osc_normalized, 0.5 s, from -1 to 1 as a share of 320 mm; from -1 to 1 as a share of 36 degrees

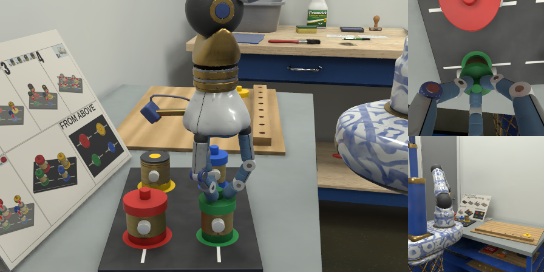R 414 349 89, -3 1 -100, -39 -92 1, 11, tips 0 -13 146, 12 8 146, -12 7 147. Base. Camera 313 980 399, 18 -92 -34, -98 -19 0

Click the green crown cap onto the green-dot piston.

[0.001, -0.017, 0.134, 0.000, 0.000, 0.000, 0.66, 0.000, -0.033, 0.001, 0.025, 0.013, 0.001, -0.025, 0.013, 0.002, 0.000, 0.000, 0.000]
